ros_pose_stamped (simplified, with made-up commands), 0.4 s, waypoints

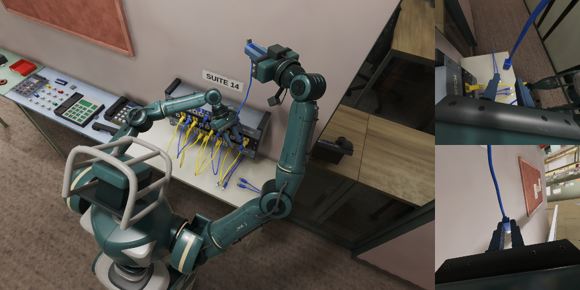R 471 -177 1530, 54 83 -13, -84 54 0, 14. L 478 -164 1091, -25 -61 -75, -91 41 -3, 34. Base. Camera -128 -345 1929, 54 23 -81, 44 -90 4
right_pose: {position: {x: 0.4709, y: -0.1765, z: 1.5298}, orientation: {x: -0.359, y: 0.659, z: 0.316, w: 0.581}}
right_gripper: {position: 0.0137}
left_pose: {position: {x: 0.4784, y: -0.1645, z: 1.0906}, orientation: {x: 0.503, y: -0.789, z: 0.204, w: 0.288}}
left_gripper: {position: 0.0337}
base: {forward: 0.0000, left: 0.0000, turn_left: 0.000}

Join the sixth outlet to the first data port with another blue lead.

right_pose: {position: {x: 0.4708, y: -0.1766, z: 1.5300}, orientation: {x: -0.359, y: 0.658, z: 0.316, w: 0.581}}
right_gripper: {position: 0.0000}
left_pose: {position: {x: 0.4782, y: -0.1696, z: 1.0907}, orientation: {x: 0.501, y: -0.789, z: 0.209, w: 0.286}}
base: {forward: 0.0001, left: 0.0000, turn_left: 0.000}
